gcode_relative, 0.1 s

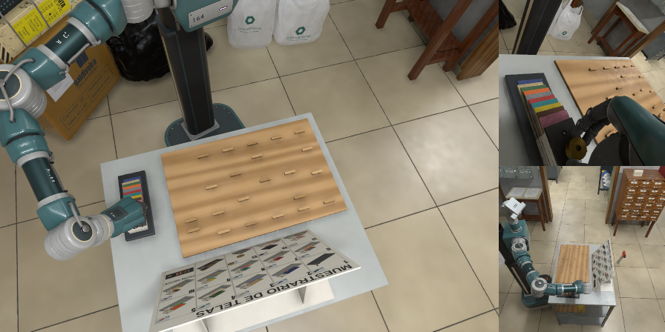R 441 -423 82, -1 0 -100, -35 94 0, 24, tips 15 26 124, 24 65 126, 6 64 126, -10 43 56, -22 42 51. Base. Camera 799 -317 946, -35 25 -90, 53 85 3

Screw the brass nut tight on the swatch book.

G91 G1 X0.0 Y0.0 Z0.0 A0.0 B0.2 C12.1 S28.9
M100 (thumb) -0.1 -1.5 0.1
M100 (index) 0.1 2.0 0.1
M100 (middle) 0.0 1.8 0.1
M100 (base) 0.0 -0.1 0.0
